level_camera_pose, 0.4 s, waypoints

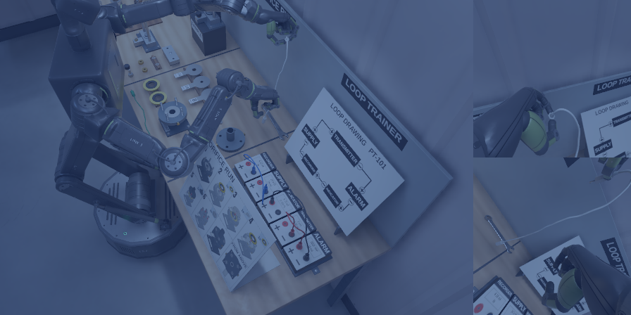R 101 1005 875, 24 94 -23, 80 -6 60, 16, tips 17 25 106, 17 69 108, 6 44 74, -10 40 66, -22 40 59. L 167 843 1038, 43 80 -42, -87 25 -43, 2, tips 16 -34 106, 19 -59 107, 7 -45 62, -11 -43 55, -22 -42 51. Base. Camera 1294, 0 82 57, 100 1 0
R525751469524594477580494560016t500500500i500500500m500500500r500500500l500500500 L542711509543580458413525457002t500500500i500500500m500500500r500500500l500500500 B500500500

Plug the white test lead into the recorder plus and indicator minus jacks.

L534704507535582454411514456000t501495497i501506497l501500500
